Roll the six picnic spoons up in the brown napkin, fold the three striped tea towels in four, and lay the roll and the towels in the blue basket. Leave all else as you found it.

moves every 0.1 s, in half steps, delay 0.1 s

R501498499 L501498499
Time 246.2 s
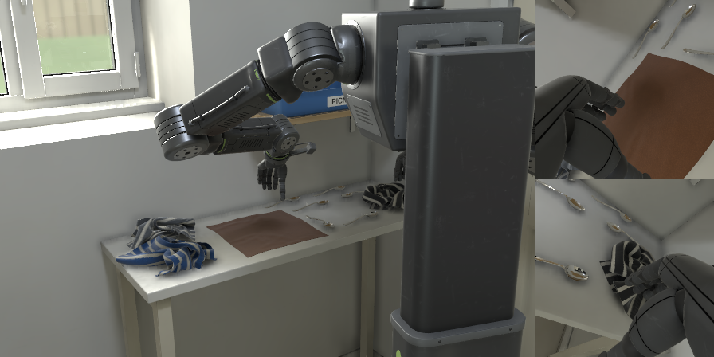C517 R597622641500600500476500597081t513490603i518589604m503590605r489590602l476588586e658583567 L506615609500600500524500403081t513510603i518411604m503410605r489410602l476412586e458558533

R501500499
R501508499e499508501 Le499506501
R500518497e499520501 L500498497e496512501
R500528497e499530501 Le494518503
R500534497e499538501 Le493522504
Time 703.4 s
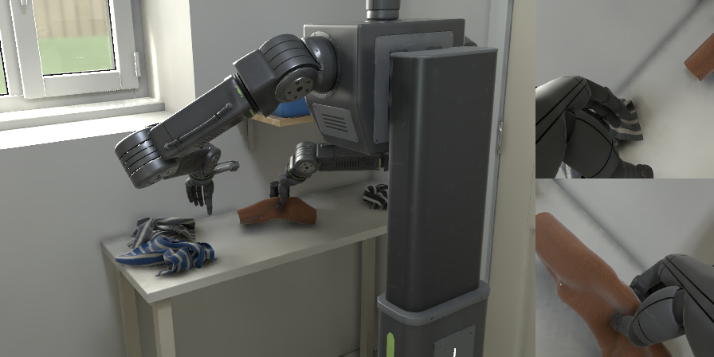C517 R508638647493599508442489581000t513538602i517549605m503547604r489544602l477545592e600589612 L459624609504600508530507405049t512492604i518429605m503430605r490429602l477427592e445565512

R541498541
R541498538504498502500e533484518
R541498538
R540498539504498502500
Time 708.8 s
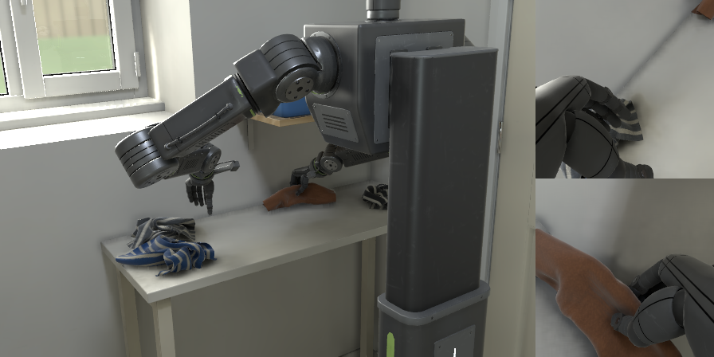C517 R523644692481596522436471571000t513538602i517548605m503546604r489543602l477545592e601579623 L459624609504600508530507405049t512492604i518429605m503430605r490429602l477427592e445565512

R493512501
R496508501
hold
hold
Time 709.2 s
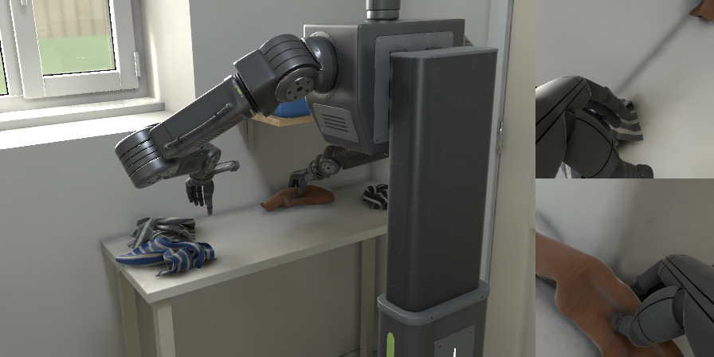C517 R521646693481596522436471571000t513538602i517548605m503546604r489543602l477545592e597579623 L459624609504600508530507405049t512492604i518429605m503430605r490429602l477427592e445565512

hold
hold
hold
hold
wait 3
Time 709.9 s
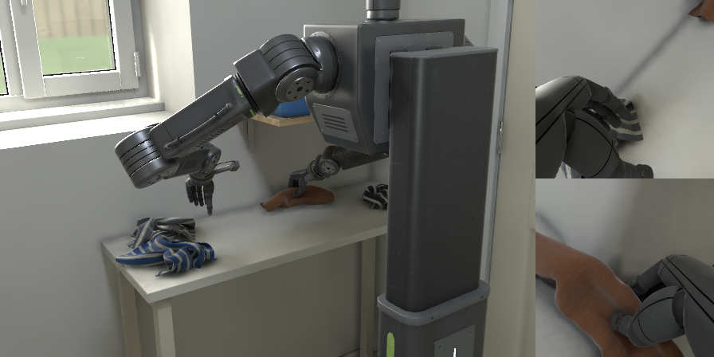C517 R521646693481596522436471571000t513538602i517548605m503546604r489543602l477545592e597579623 L459624609504600508530507405049t512492604i518429605m503430605r490429602l477427592e445565512

hold
hold
hold
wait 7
R500500500
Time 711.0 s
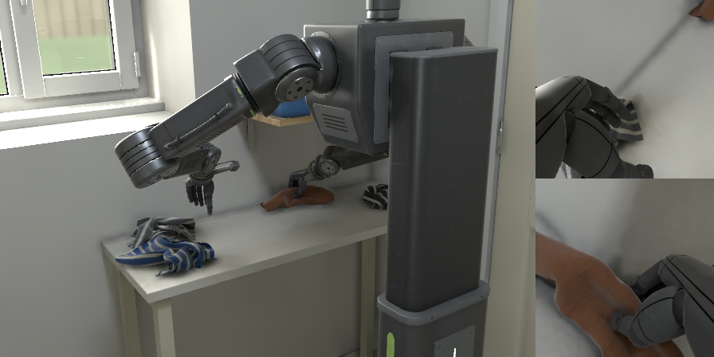C517 R521646693481596522436471571000t513538602i517548605m503546604r489543602l477545592e597579623 L459624609504600508530507405049t512492604i518429605m503430605r490429602l477427592e445565512

R499502501
R497504503
R497504506
R497504506
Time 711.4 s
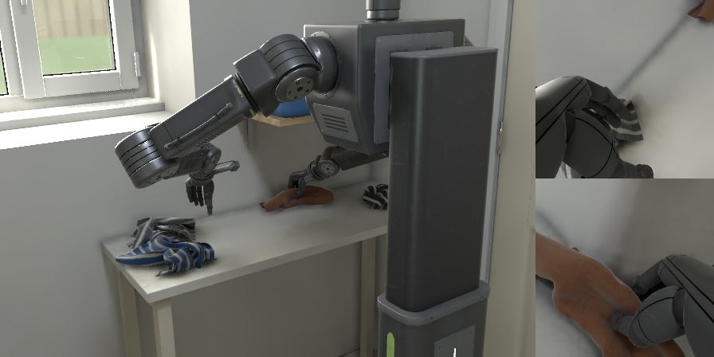C517 R521647694481596522436471571000t513538602i517548605m503546604r489543602l477545592e596579623 L459624609504600508530507405049t512492604i518429605m503430605r490429602l477427592e445565512

R497504503
R499502501
hold
hold
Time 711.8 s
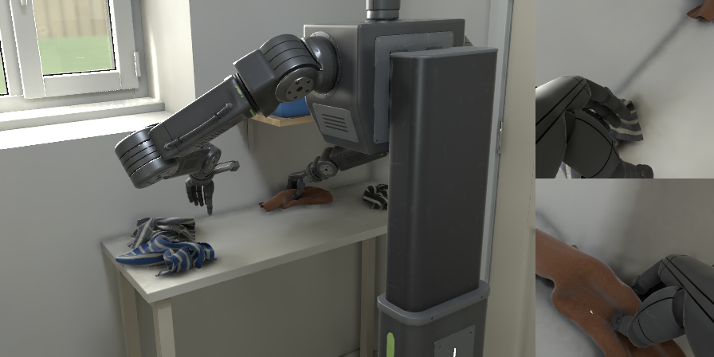C517 R520648695480596522436471571000t513538602i517548605m503546604r489543602l477545592e593578624 L459624609504600508530507405049t512492604i518429605m503430605r490429602l477427592e445565512

hold
hold
Rt502513494
Rt501505498i500496498m501501500r500505501l499505501
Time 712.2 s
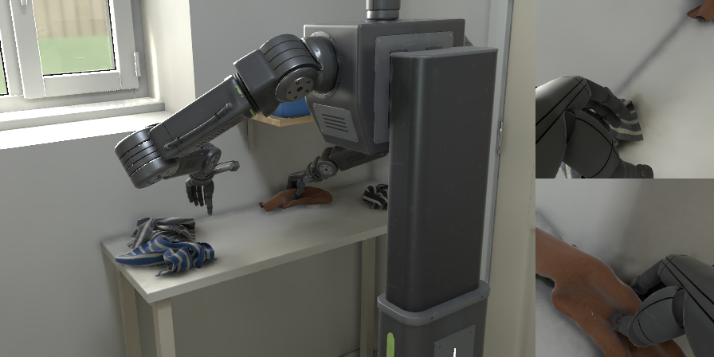C517 R520648695481596522436471571000t513538602i517548605m503546604r489543602l477545592e593578624 L459624609504600508530507405049t512492604i518429605m503430605r490429602l477427592e445565512

Rt500489502i500507500m500510501r500513501l499510501
Rt500479502i500514500m500516501r500516500l500517500
Rt500476502i500515500r501512499
Rt500481501i500510500m500509500r500508499
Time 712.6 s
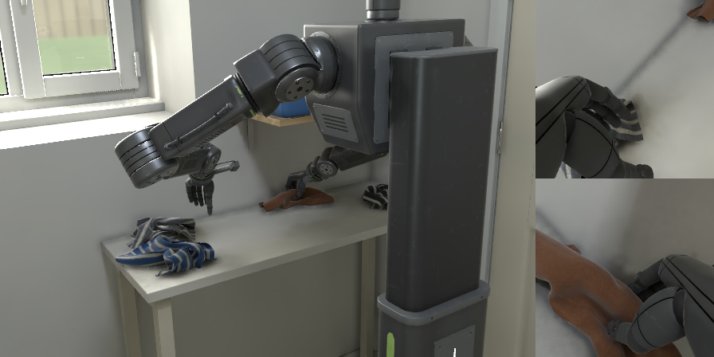C517 R520648695480596522436471571019t513527604i517558605m503558605r489557603l476558593e593578624 L459624609504600508530507405049t512492604i518429605m503430605r490429602l477427592e445565512

Rt500485500i500504500r500506500l501506499
R503502497t500488500r500504500
hold
hold
